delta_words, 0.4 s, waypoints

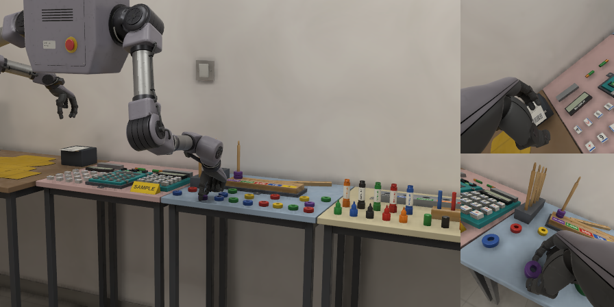R -86 512 2102, -28 96 8, 42 4 91, 19, tips 15 23 124, 23 71 126, 5 44 75, -11 40 67, -27 38 60. L -683 283 2562, 0 100 0, -47 0 -88, 48, tips 15 -15 124, 23 -78 125, 5 -78 125, -11 -40 66, -27 -38 59. Base. Camera 526, 0 17 99, 100 -1 0

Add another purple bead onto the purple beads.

R right 3 up 22 away 4 tipaway 0 close 17t501512497i499488497m500500498r500500497l500500497 L right 0 close 1t500500500m500500500r500500500l500500500 B500500500
